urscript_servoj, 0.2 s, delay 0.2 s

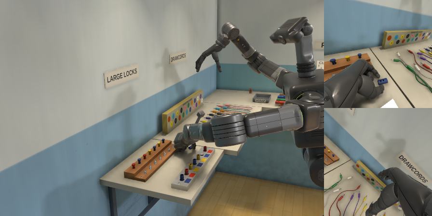R joints 118 60 -63 106 -96 102 -137, 480 -294 324, 0 0 -100, 100 0 0, 96, tips 15 -12 123, 21 106 124, 4 106 125, -13 107 122, -28 104 102. L joints 100 40 -111 101 85 -16 57, 526 10 17, -23 -62 -75, -94 34 0, 12, tips 15 -28 124, 15 -66 125, 7 -44 74, -10 -40 66, -21 -40 59. Torso joints 177. Base. Camera 266 1295 583, 28 -92 -28, -96 -28 -4
servoj([2.0623, 1.0426, -1.1082, 1.8504, -1.6825, 1.7834, -2.3839]) # right
rq_move(0) # right
set_thumb([0.015, -0.012, 0.123]) # right
set_index([0.021, 0.106, 0.124]) # right
set_middle([0.004, 0.106, 0.125]) # right
set_ring([-0.013, 0.107, 0.122]) # right
set_little([-0.028, 0.104, 0.102]) # right
servoj([1.7408, 0.6953, -1.9349, 1.7596, 1.4796, -0.2770, 0.9919]) # left
rq_move(222) # left
set_thumb([0.015, -0.028, 0.124]) # left
set_index([0.015, -0.066, 0.125]) # left
set_middle([0.007, -0.044, 0.074]) # left
set_ring([-0.010, -0.040, 0.066]) # left
set_little([-0.021, -0.040, 0.059]) # left
set_torso([0.177])
set_base([0.000, 0.000, 0.0000])

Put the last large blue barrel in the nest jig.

servoj([1.7345, 0.6936, -1.9351, 1.7546, 1.4783, -0.2732, 0.9888]) # left
set_thumb([0.015, -0.027, 0.124]) # left
set_ring([-0.010, -0.040, 0.065]) # left
set_little([-0.021, -0.040, 0.058]) # left
set_base([0.000, 0.000, -0.0001])
